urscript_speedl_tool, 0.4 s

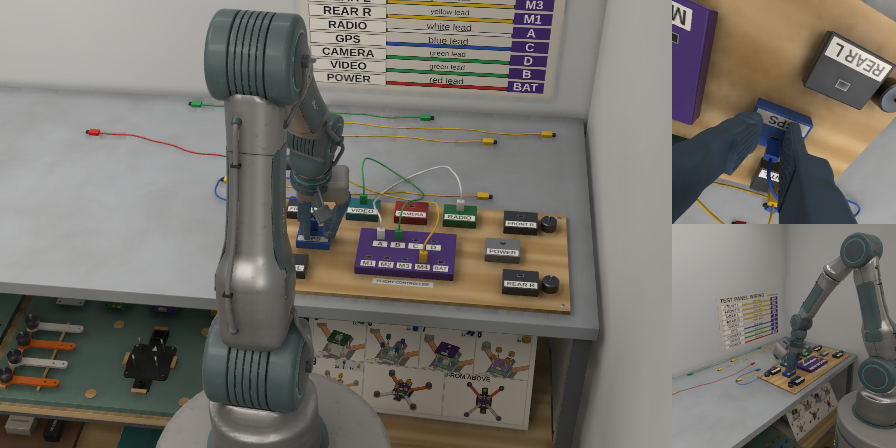R -74 1142 1323, -6 97 22, -100 -6 1, 22. Base. Camera 1964, -2 65 76, 100 3 0

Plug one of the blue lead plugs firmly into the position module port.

speedl(in_tool([-0.001, 0.005, -0.002, 0.00, 0.00, 0.00]), a=5)
rq_move(194)
set_base([0.000, 0.000, 0.000])
